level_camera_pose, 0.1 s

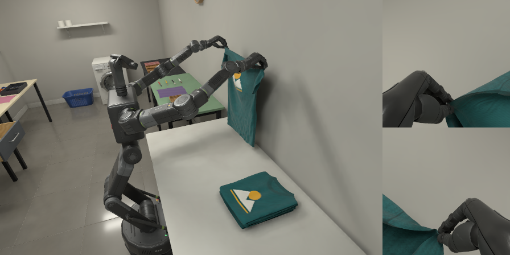R 364 354 1246, 77 55 33, 50 -84 22, 0, tips 16 37 125, 21 50 125, 8 48 126, -11 42 119, -28 49 109. L 224 328 1711, 83 55 9, -54 84 -6, 0, tips 15 -41 125, 22 -51 126, 4 -49 126, -12 -47 122, -28 -49 109. Base. Camera 1817, -4 50 87, 100 7 0
R591588561577555533550416522000t500500500i500500500m500500500r500500500l500500500 L556582678583555509446584494000t500500500i500500500m500500500r500500500l500500500 B500500500

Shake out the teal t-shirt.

R592595562577555532551417521000t504542477i497477488m497489494 L557589678583555510446584494000t505460477i497524488m501512493l500499500
